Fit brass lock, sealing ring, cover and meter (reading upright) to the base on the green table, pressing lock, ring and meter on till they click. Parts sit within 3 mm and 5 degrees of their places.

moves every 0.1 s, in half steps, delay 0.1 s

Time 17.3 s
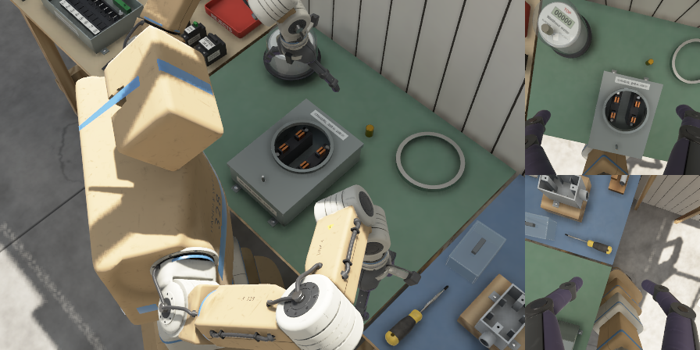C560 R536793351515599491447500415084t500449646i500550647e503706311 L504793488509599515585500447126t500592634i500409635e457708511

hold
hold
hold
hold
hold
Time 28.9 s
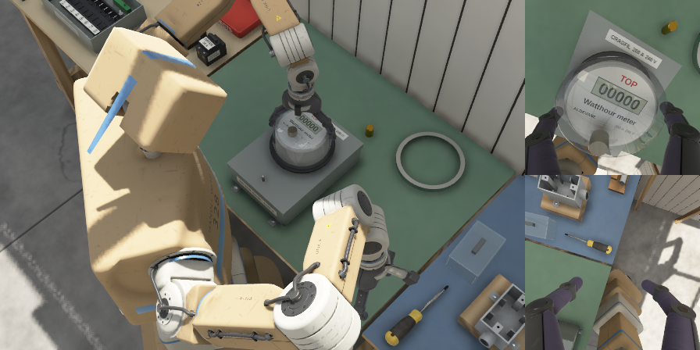C560 R535793352515599491447500415084t500449646i500550647e503706311 L504821467501600499596499471126t500576645i500422643e475728508

L499522501
L496526502
hold
L496522502
L496512502
L494500503e500498497
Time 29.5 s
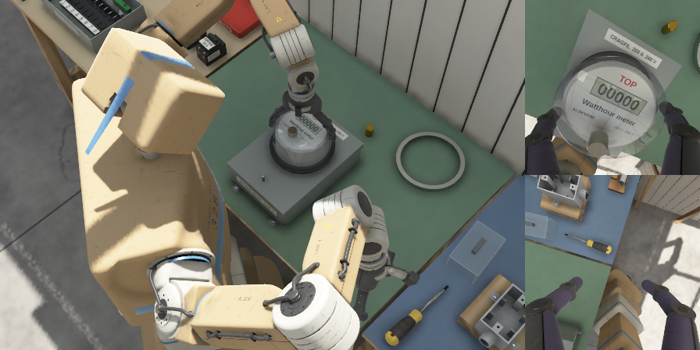C560 R536793352515599491447500415084t500449646i500550647e504706312 L504821467501600499596499471126t500575645i500421643e476729508

L496492502e499492499
L496486502e497490497
L496486502e497492500
Le499494499
hold
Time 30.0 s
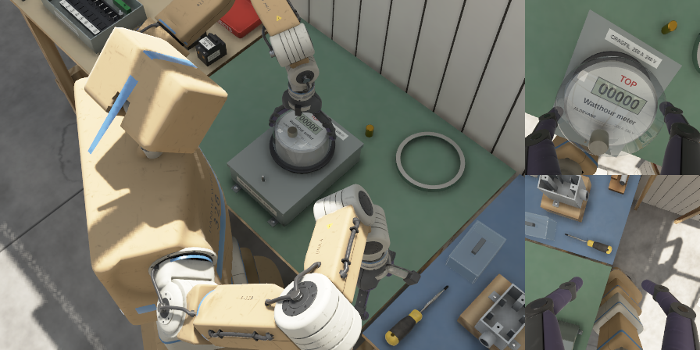C560 R536793352515599491447500415084t500449646i500550647e503706311 L504821467501600499596499471126t500576645i500422643e475727508

hold
L497490503t500465507i500555506
Lt500488504i500518506
Lt500501500i500499500
L499490501t500502500i500497498
Lt500504499i500495497
L497498500t500515490i500486490
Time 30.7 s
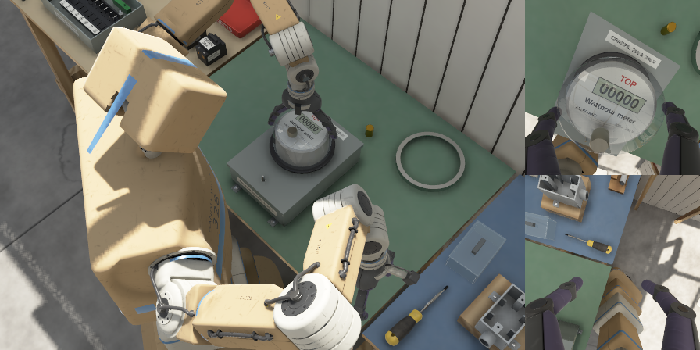C560 R536793352515599491447500415084t500449646i500550647e503706312 L504819467501600499596499471126t500580644i500419642e475727508

Lt500512491
Lt500507494i500494496
Lt500500499i500501501
hold
hold
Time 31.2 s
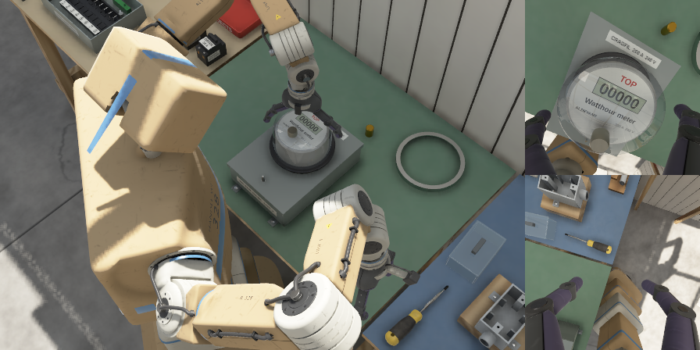C560 R536793352515599491447500415084t500449646i500550647e503706312 L504820467501600499596499471126t500590636i500410636e475727508

hold
L499474499
L500450500
L508430500500498497500
L518424498501496493500t500494504i500506504
L532432495504492490500t500488508i500512508
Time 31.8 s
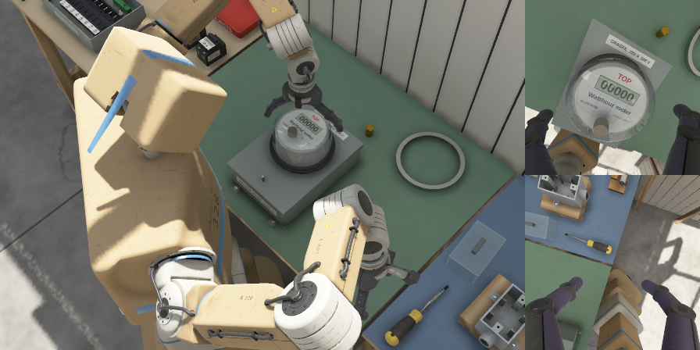C560 R536793352515599491447500415084t500449646i500550647e503706312 L505810467502600499596497472126t500590636i500411637e471720508

L545446493504490487500
L563464491502488483500t500490506i500511506
L578478491504486479500t500492503i500512504e516490466
L589494490505482474500t500493502i500511502
L597504490503480470500t500494501i500513501
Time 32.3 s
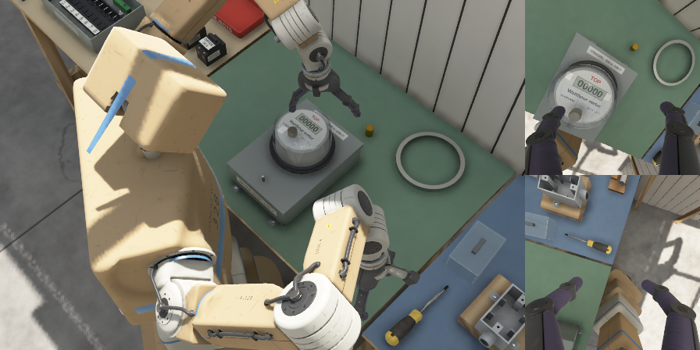C560 R536793352515599491447500415084t500449646i500550647e503706312 L521800465516599503597485481126t500573646i500428646e474716500

L602510489503480467500t500495500i500512500
L604512488502480466500t500492500i500512500
L604514488502482466500t500490500i500511500
L604514488500482465500t500491500i500505500
L602516489499482466500t500492500i500505500
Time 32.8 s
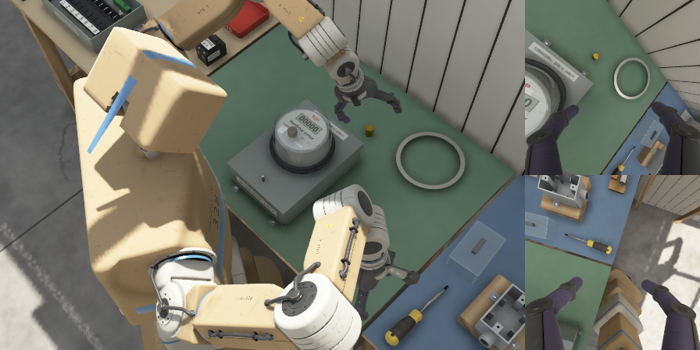C560 R536793352515599491447500415084t500449646i500550647e503706312 L548803463540591509592460497098t500561646i500446647e483723489

L597518490498482468500t500493500
L589526490496486469500t500498500i500506500
L579534492498488470500t500486501i500528498
L569544494498488473500t500498500i500499500
L558548494498490479500t500499499i500493500
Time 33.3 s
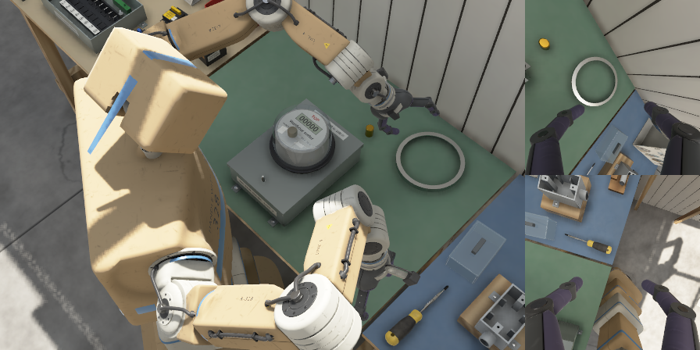C560 R536793352515599491447500415084t500449646i500550647e503706311 L572809460559579514579439510069t500548647i500462646e490736479

L542552496498494484500
L534556496497496486500
L524558498498496487500
L518562498498498490500
L511570500498498493500
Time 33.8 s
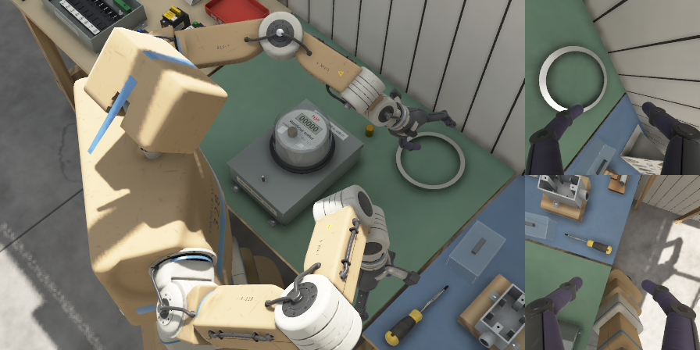C560 R536793352515599491447500415084t500449646i500550647e503706311 L583823459567573516571431516084t500551646i500450647e493750473

L507572501500500494500e502576480
L500564500e498572487
L496554502e495558490
L494530503e498530487
Le500514492
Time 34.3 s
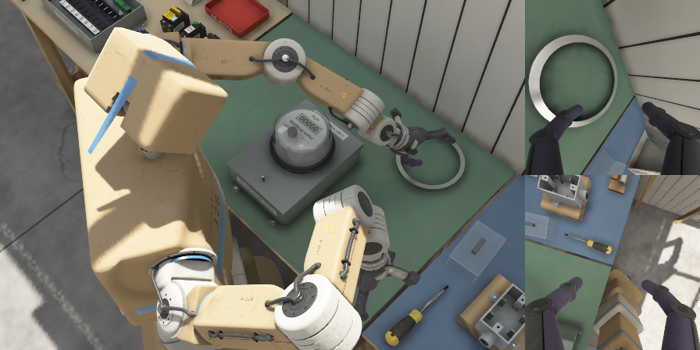C560 R536793352515599491447500415084t500449646i500550647e503706311 L585839459569571516569429516085t500551646i500450647e492764470

hold
L496498502
L496498502
hold
hold
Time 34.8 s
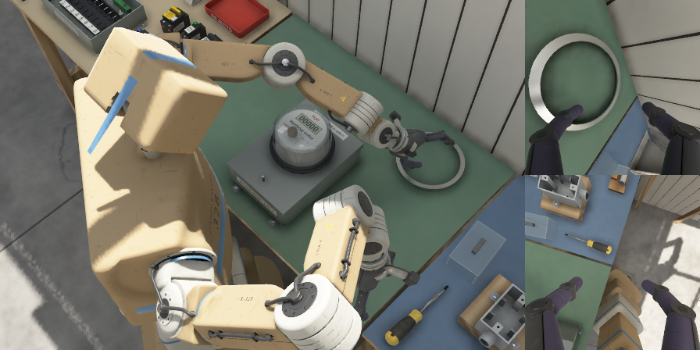C560 R536793351515599491447500415084t500449646i500550647e503706311 L585840458569571516569429516085t500551646i500450647e492764470

L496514502
L494534500
L489542497
L486532495
L480516489e497518503
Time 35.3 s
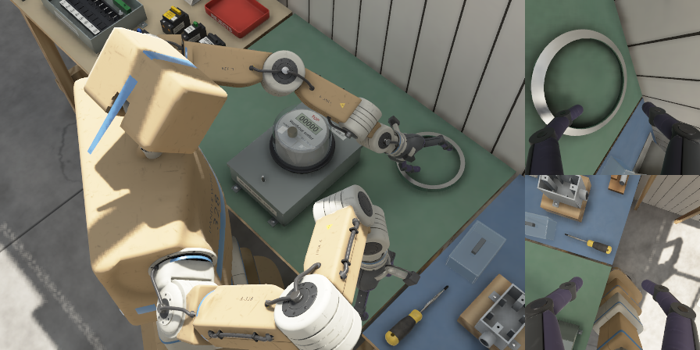C560 R536793351515599491447500415084t500449646i500550647e503706311 L584847458569571516569429516085t500551646i500450647e491770468

L473504482
L464502477
L460500473
L452500466i500495499
L445500459i500494499
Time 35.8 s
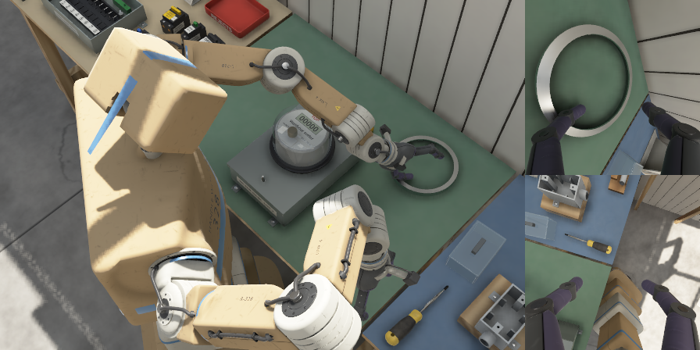C560 R536793352515599491447500415084t500449646i500550647e503706311 L578848453569571516569429516081t500551646i500453647e492768472

L439500456i500493499
L439500456i500492499
L441502458500498500500
L442502456i500493499
L447502461i500492499
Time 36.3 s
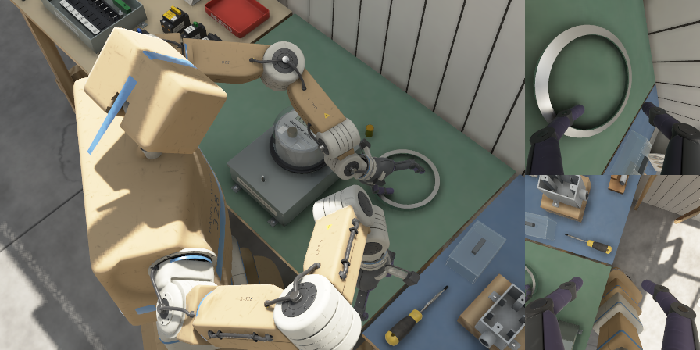C560 R536793351515599491447500415084t500449646i500550647e503706311 L564848442569571516569429516082t500551646i500452647e492768472

L457500467
L481498488
L503490506i500492499
L509474514
L505454510i500500501
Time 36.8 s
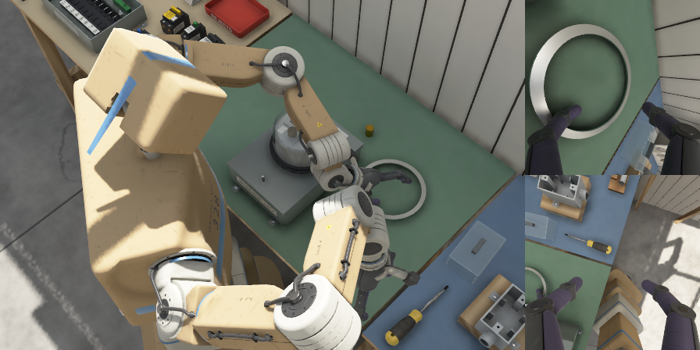C560 R536793351515599491447500415084t500449646i500550647e503706312 L559847438569571516569429516089t500551646i500445646e492768471

L502450504i500504501
L500458503i500506501
L499476501
hold
hold
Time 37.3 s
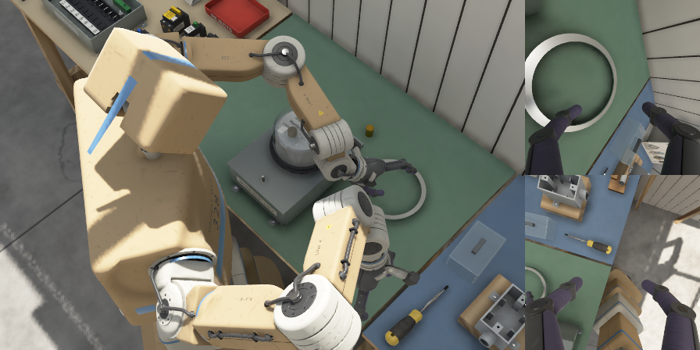C560 R536793351515599491447500415084t500449646i500550647e503706311 L559838438569571516569429516085t500551646i500449647e492763472

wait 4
L494498503
hold
hold
hold
R503512520506508500500t500494500i500506500 L505496521496508504500
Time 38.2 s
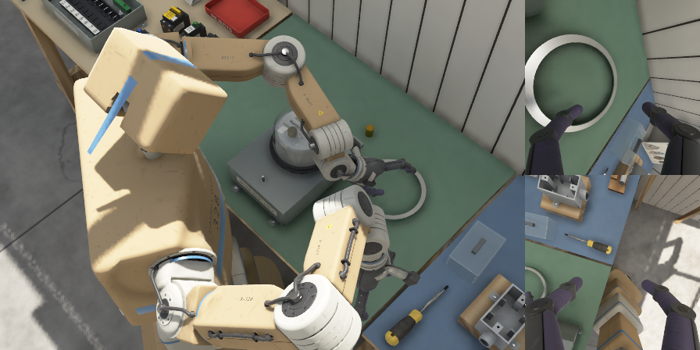C560 R536793351515599491447500415084t500449646i500550647e503706312 L559838439569571517569429516085t500551646i500449647e492763473

R510528542513516501500 L513496545490516510500
R519544567520526502500 L520494572485524516500
R524554580527532503500 L525494587479532519500
R525560587530536503500 L530492597477538519500e465474607
R524562588530538506500 L530492600477540519500
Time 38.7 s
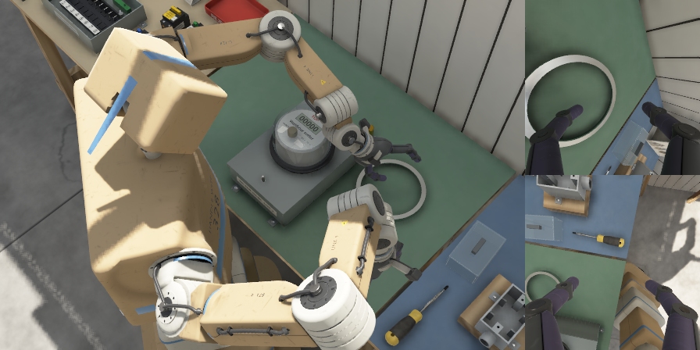C560 R540804365512599503432510428095t500443646i500556647e512716317 L564839453561579497579439510085t500551646i500449647e488758495

R525562590530538509500 L527494591476536516500
R528564590531538510500 L522504579479532513500
R527564588530538509500 L513514548485520508500
R527564588530538512500 L505520524492510503500
R527564588530536515500 L499514507
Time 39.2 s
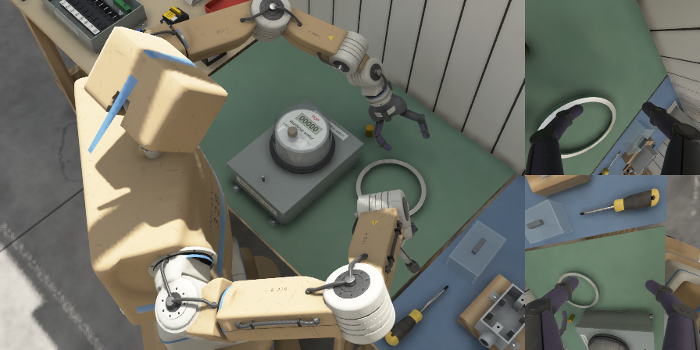C560 R548820389507597524411517458096t500443646i500556647e522733326 L570841470547583470587450498085t500551646i500449647e485760501

R528562587529534516500 L497506500
R527564588529536516500
R527564588529536519500
R525562584526532519500 L496496499
R523562574523528516500
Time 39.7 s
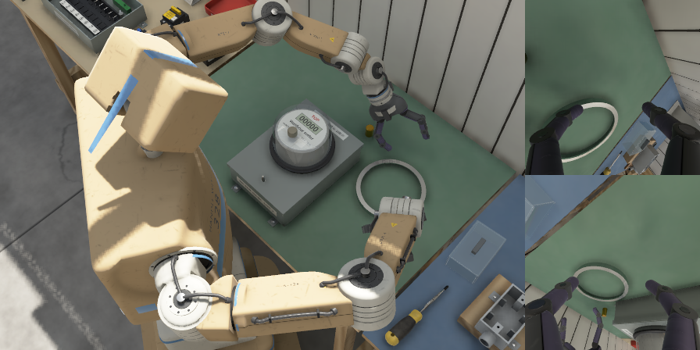C560 R555837412502590544401507491096t500443646i500556647e525754339 L570843471547583469587450498085t500551646i500449647e485761501

R514556549517520511500
R506548525
R500526506504504501500
hold
hold
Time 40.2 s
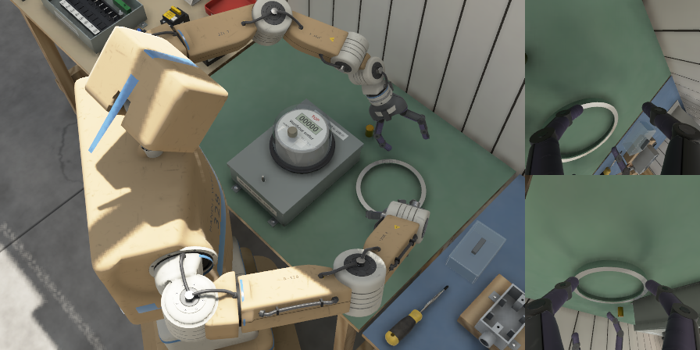C560 R558849422501585553400499503096t500443646i500556647e523765345 L570842471547583469587450498085t500551646i500449647e485761501

hold
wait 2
L496496496
R497496497
hold
hold
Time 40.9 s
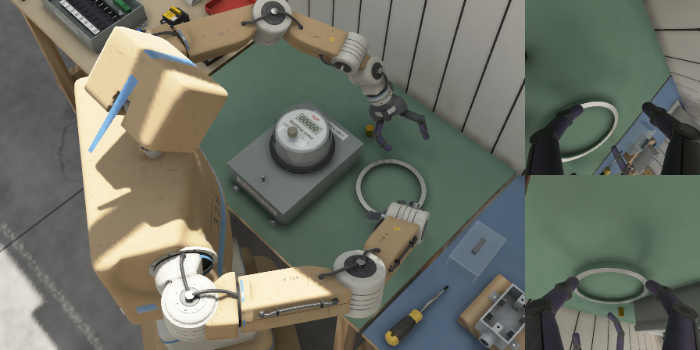C560 R558849421501585553400500503096t500443646i500556647e523765345 L570842470547583469587450498085t500551646i500449647e485761501

R499514499t500501500i500499500 L498514496
R499532499 L497532494
R497540500t500501500 L496540493
R497534500t500505500i500495500 L496534496
R496520504t500511501i500483501 L495520490
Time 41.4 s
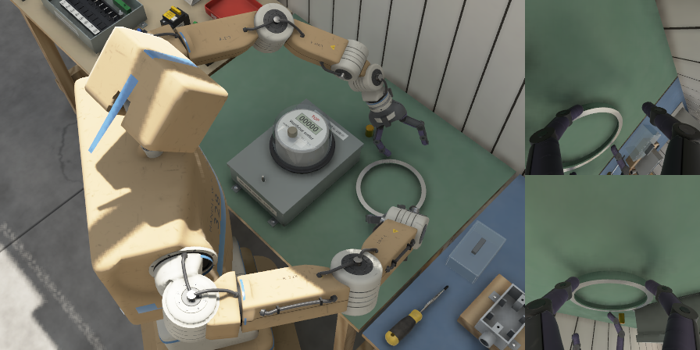C560 R559856422501585553400499503092t500445646i500554646e522770348 L570850470547583469587450498085t500551646i500449647e486766498

R496504510t500503500i500496500 L497504483
R497496511t500511500i500482499 L495496482
R496496510t500497499i500506499 L495496485
L495496485500500500500
R496496507501500499500t500496500i500506500
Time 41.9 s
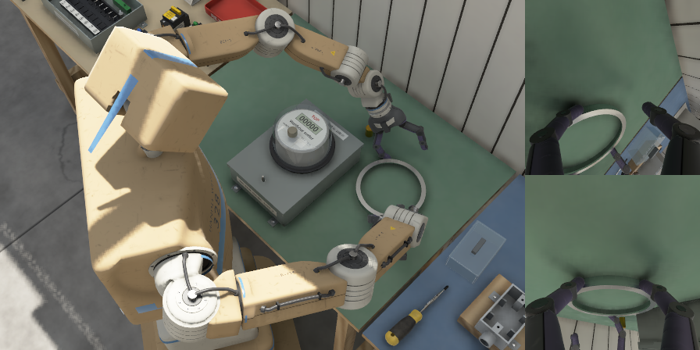C560 R559857423501585552400500503085t500449646i500551646e520771351 L570851468547583470586450497083t500551646i500451647e486767497

Rt500498500i500502500
Ri500499501 L495496490i500498499
Ri500497501 Li500497499
R497490503t500504500i500494501 L494492492i500496499
R497474503t500513500i500479501 L494474492
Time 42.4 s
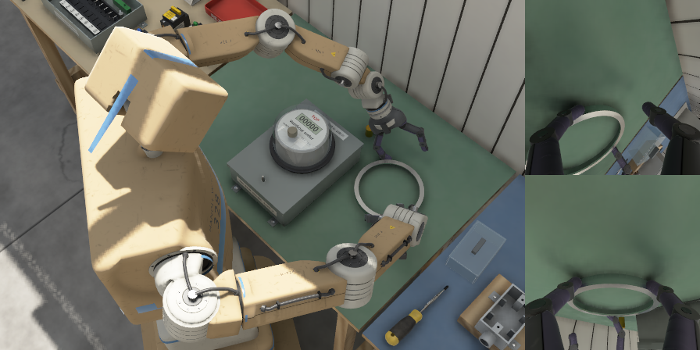C560 R559857424501585552400500502092t500448646i500556646e520771352 L570851467547583470586450497083t500551646i500451646e486767496

R497450503t500526498i500461497 L494452492i500496500
R497424503t500537493i500443487 L495426490i500496500
R495408506i500448487e512440487 L495408487
R492400512t500517497i500468492 L495400482
R489400514t500515497i500481494 L494400480i500503501
